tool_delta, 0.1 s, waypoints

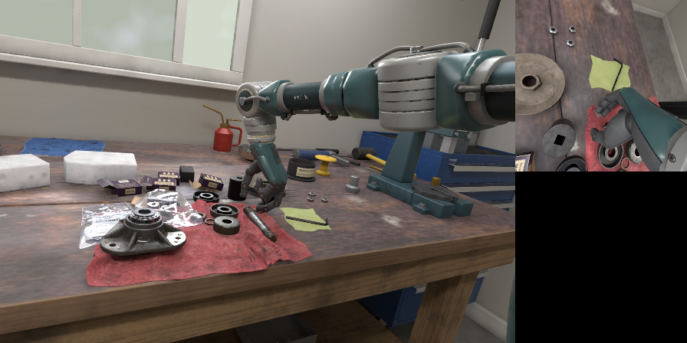R 29 260 719, -39 91 15, 88 41 -24, 31, tips 15 24 124, 24 69 125, 6 70 125, -10 40 66, -22 39 59. Camera 1147, 4 26 96, 99 -15 0

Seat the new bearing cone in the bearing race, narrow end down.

R501501501500506514501t500499500i500502500m500500501l500500500
